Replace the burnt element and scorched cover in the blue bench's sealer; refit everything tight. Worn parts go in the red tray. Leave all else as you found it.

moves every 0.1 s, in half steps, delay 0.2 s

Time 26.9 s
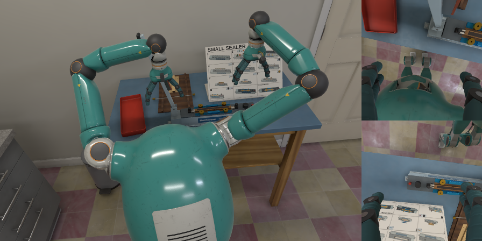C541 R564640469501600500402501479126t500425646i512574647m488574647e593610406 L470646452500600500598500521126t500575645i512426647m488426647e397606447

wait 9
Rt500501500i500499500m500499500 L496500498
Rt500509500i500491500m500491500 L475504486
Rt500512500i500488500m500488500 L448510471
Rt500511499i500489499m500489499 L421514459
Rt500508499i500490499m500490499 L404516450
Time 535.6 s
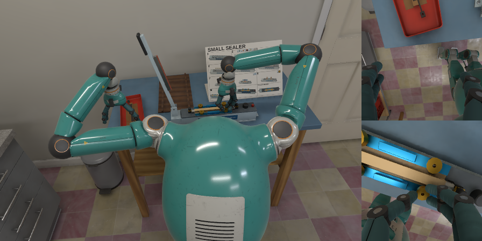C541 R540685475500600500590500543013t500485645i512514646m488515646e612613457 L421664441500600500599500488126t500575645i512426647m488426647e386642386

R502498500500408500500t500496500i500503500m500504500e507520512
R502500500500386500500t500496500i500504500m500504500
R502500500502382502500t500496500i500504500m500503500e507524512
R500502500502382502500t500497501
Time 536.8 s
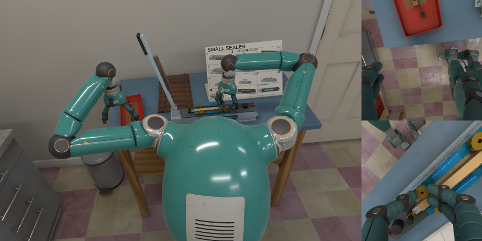C541 R540683475500600500422500563016t500483645i512516646m488516646e614626464 L421664441500600500599500488126t500575645i512426647m488426647e386641386

R498498502502382502500
R500500502500380502500e501526510
R500502502500380500500
R498502500502382500500
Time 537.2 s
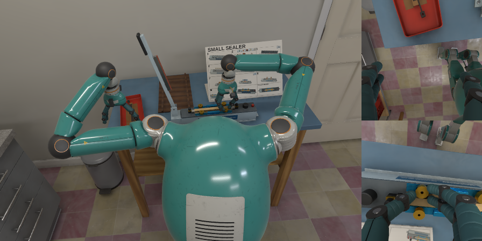C541 R540683475500600500402500479017t500482646i512517646m488517647e614632466 L421664441500600500599500488126t500575645i512426647m488426647e386641386

R498500500502380502500e499522508
R500500500500380502500
R500500500500380500500
R498500500502382500500e493524511
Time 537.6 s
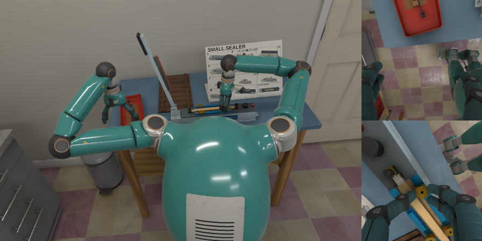C541 R539684475500600500465500406017t500482646i512517646m488517647e614637468 L421664441500600500599500488126t500575645i512426647m488426647e386641386

R498500500502380502500e494516506
R498500498500380502500e498498500
R498502498500388502500t500501499m500499499e498498500
R500508500500430500500t500504499i500498500m500496499
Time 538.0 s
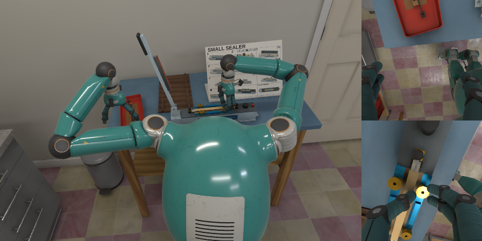C541 R539683475500600500551500414017t500482646i512517646m488517647e612642470 L421664441500600500599500488126t500575645i512426647m488426647e386641386

R500514500500474500500t500504500i500497500m500496500
Rt500501500i500499500m500499500
R500506500t500504499i500497499m500497499
Rt500504498
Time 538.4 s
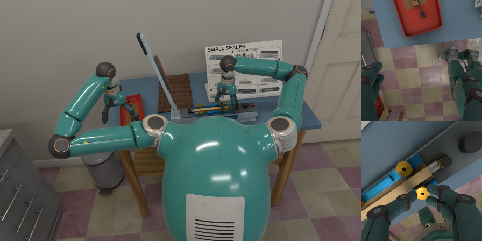C541 R539685475500600500588499452013t500484645i512516646m488515647e612643470 L421664441500600500599500488126t500575645i512426647m488426647e386641386

R500506500500510500500
R500506500500550500500i500497499
R502504500500594498500e504482494
R502504500498618498500
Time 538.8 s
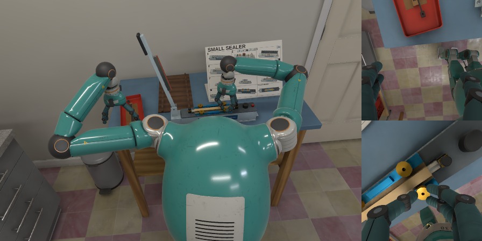C541 R539685475500600500587500450013t500485645i512516646m488514646e612643470 L421664441500600500599500488126t500575645i512426647m488426647e386641386

R502504500498622500500e507476489
R502504500498622500500
R502504500498622498500
R502504500498624498500e503474490
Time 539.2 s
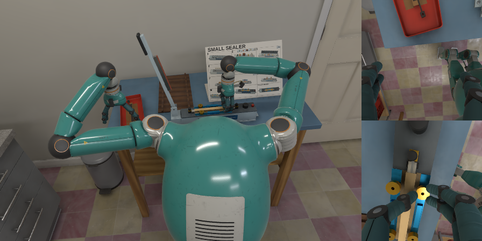C541 R539685475500600500517500402013t500485645i512515646m488514646e613638469 L421664441500600500599500488126t500575645i512426647m488426647e386641386

R500504498498624498500
R500504498498622498500
R500504498498622500500e503474488
R500504498500622500500
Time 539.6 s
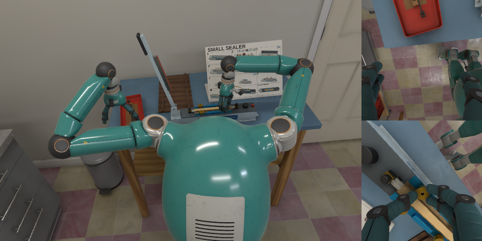C541 R540685475500600500443500418013t500485645i512515646m488514646e614633467 L421664441500600500599500488126t500575645i512426647m488426647e386641386

R500504498500622498500
R500504498498622500500e499474488
R500504498498622500500
R498504498498622500500
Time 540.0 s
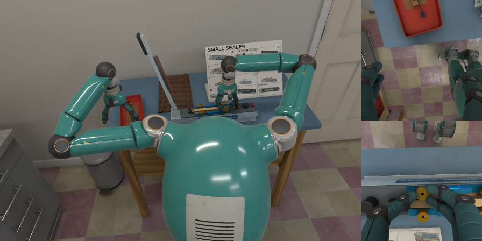C541 R540685475501600500400501504013t500484645i512515646m488514646e614628464 L421664441500600500599500488126t500575645i512426647m488426647e386641386

R498504498498624500500e497474488
R498504498498622500500
R498504500498622500500
R498502500498622500500e493476488
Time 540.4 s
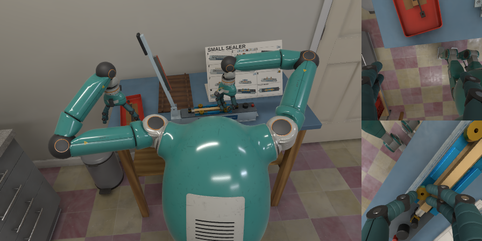C541 R540685475500600500440500580013t500484645i512515646m488514646e614622462 L421664441500600500599500488126t500575645i512426647m488426647e386641386

R498502500498622500500
R498504500498622500500e493474486
R498502500498622500500
R498502502498622498500e489470485
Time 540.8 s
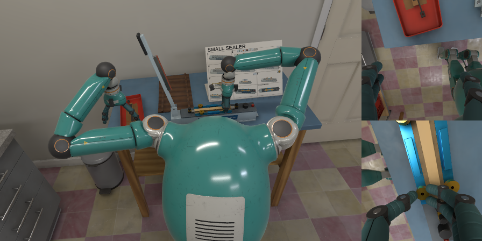C541 R540685475500600500524500597013t500484645i512515646m488514646e613617459 L421664441500600500599500488126t500575645i512426647m488426647e386641386

R498504502498614498500
R498502500500574500500
Rm500496499
hold
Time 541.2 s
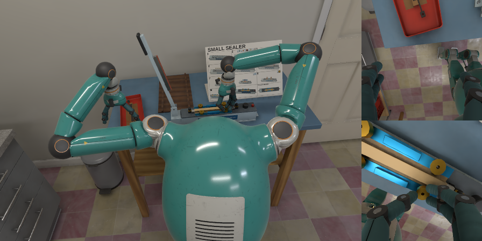C541 R540685475500600500588500548013t500485645i512515646m488514646e611611456 L421664441500600500599500488126t500575645i512426647m488426647e386642386

R500504502500502500500
R500502502t500502500m500497499
R500496500t500501500i500499500m500499500
R500492500500494500500t500499500i500501500m500501500
R500492500500452500500t500498500i500503500m500503500
